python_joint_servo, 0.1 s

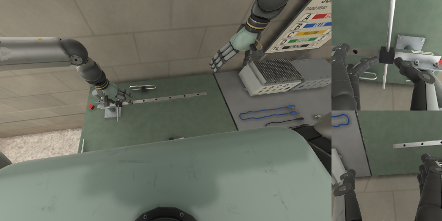R joints -30 131 35 113 -72 30 51, 474 -348 347, 0 0 -100, 0 100 0, 126, tips 0 -75 145, 23 74 147, 0 74 147, -23 74 147. L joints 108 44 -121 116 -65 3 70, 472 220 160, 2 -4 -100, -1 100 -4, 30, tips 0 24 143, 23 -78 145, 0 -24 146, -23 -78 145. Torso joints 846. Base. Camera 117 -9 701, 43 -6 -90, -14 -99 0
right.servo_j([-0.530, 2.281, 0.612, 1.976, -1.260, 0.523, 0.889])
right.gripper.move(0.126)
right.move_thumb(0.000, -0.075, 0.145)
right.move_index(0.023, 0.074, 0.147)
right.move_middle(0.000, 0.074, 0.147)
right.move_ring(-0.023, 0.074, 0.147)
left.servo_j([1.878, 0.774, -2.118, 2.024, -1.138, 0.051, 1.216])
left.gripper.move(0.030)
left.move_thumb(0.000, 0.024, 0.143)
left.move_index(0.023, -0.078, 0.145)
left.move_middle(0.000, -0.024, 0.146)
left.move_ring(-0.023, -0.078, 0.145)
torso.move(0.846)
base.move(0.000, 0.000, 0.000)

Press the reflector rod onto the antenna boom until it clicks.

right.servo_j([-0.531, 2.281, 0.612, 1.976, -1.259, 0.523, 0.888])
left.servo_j([1.916, 0.752, -2.095, 2.004, -1.168, 0.111, 1.119])
left.gripper.move(0.050)
left.move_thumb(0.000, 0.036, 0.144)
left.move_index(0.023, -0.092, 0.137)
left.move_middle(0.000, -0.034, 0.146)
left.move_ring(-0.023, -0.092, 0.137)
